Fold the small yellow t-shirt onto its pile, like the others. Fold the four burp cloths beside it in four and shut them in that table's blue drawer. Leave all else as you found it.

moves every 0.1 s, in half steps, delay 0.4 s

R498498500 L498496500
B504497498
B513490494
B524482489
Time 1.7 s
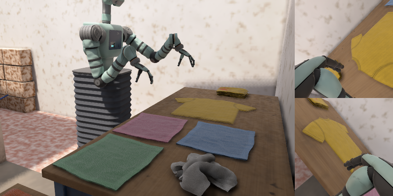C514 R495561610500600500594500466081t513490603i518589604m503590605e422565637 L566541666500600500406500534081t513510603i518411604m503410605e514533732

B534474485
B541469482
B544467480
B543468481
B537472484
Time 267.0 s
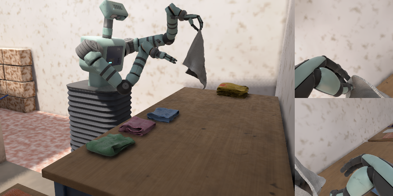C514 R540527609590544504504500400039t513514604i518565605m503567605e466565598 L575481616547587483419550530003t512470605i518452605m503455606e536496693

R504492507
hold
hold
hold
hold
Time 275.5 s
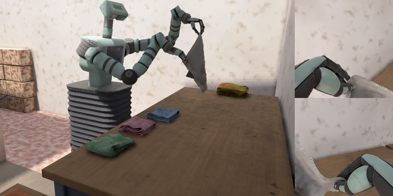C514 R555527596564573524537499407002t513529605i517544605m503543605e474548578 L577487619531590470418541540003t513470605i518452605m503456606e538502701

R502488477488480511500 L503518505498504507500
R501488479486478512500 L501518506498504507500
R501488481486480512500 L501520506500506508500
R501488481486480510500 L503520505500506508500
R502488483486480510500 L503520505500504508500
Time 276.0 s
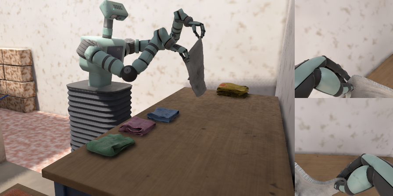C514 R555525590549582528554496416002t513529605i517544605m503543605e474542570 L578492620523592467418536544003t513470605i518452605m503456606e538505704

R504488483486480510500 L501520506498504509500
R504488484485480508500 L501522504498506509500
R502488485485480508500 L503524505500506508500
R503488487485480508500 L503522505500506508500
R503488487483480506500 L503524505500504508500
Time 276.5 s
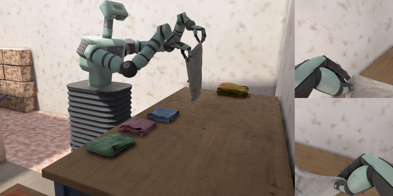C514 R556523584533591525572493431002t513529605i517544605m503543605e474536566 L580499622514593465417530548003t513470605i518452605m503456606e539509706

R503488487483480506500 L503526503500504508500
R503488487485480506500 L503526503498506509500
R505488488484480504500 L505528503500506508500
R506488490484480502500 L505528505501504510500
R504490491484482502500 L503526503501504510500
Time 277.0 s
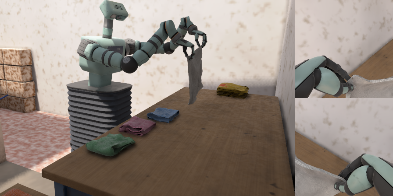C514 R558521580522596516584489447002t513529605i517544605m503543605e475529563 L581507623504593465418523552003t513470605i518452605m503456606e539513708

R502490491486486502500 L501520504500504506500
R500490494490490501500 L500516502500502506500
R499492496494492501500 L500512502501502504500
R498494499496496501500
L496498501500500500500
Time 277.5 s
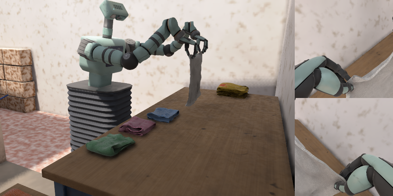C514 R560519577516599506592487464002t513529605i517544605m503543605e475525562 L583515624495593464419517556003t513470605i518452605m503456606e538518709

L496496501
hold
hold
hold
hold
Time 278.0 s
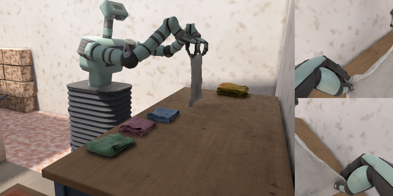C514 R560518575515599501595486471002t513529605i517544605m503543605e476523562 L583518624491593465419514557003t513470605i518453605m503456606e538519709

hold
hold
hold
hold
hold
